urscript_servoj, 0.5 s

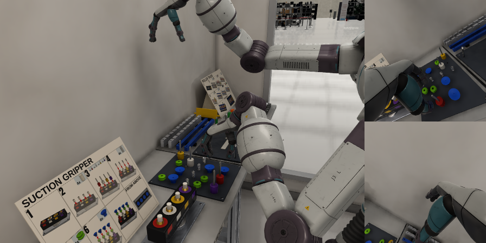R joints 97 11 -34 76 33 -111 31, 836 -54 582, 0 0 -100, 100 0 0, 119, tips 21 -14 152, 30 130 154, 6 130 155. L joints 40 27 -40 130 12 -107 52, 557 75 141, 0 0 -100, -100 -8 0, 53, tips 21 -22 153, 34 -95 155, 9 -95 154. Torso joints 543. Base. Camera 262 1032 670, 40 -84 -36, -91 -42 -4
servoj([1.6911, 0.1842, -0.5979, 1.3204, 0.5798, -1.9313, 0.5482]) # right
rq_move(0) # right
set_thumb([0.021, -0.014, 0.152]) # right
set_index([0.030, 0.130, 0.154]) # right
set_middle([0.006, 0.130, 0.155]) # right
servoj([0.7032, 0.4728, -0.6917, 2.2743, 0.2171, -1.8657, 0.9066]) # left
rq_move(142) # left
set_thumb([0.021, -0.022, 0.153]) # left
set_index([0.034, -0.095, 0.155]) # left
set_middle([0.009, -0.095, 0.154]) # left
set_torso([0.543])
set_base([0.000, 0.000, 0.0000])

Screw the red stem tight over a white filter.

servoj([0.6874, 0.4667, -0.7096, 2.2669, 0.1952, -1.8509, 0.9140]) # left
rq_move(156) # left
set_thumb([0.021, -0.027, 0.153]) # left
set_index([0.034, -0.090, 0.155]) # left
set_middle([0.009, -0.092, 0.154]) # left
set_base([0.000, 0.000, 0.0001])
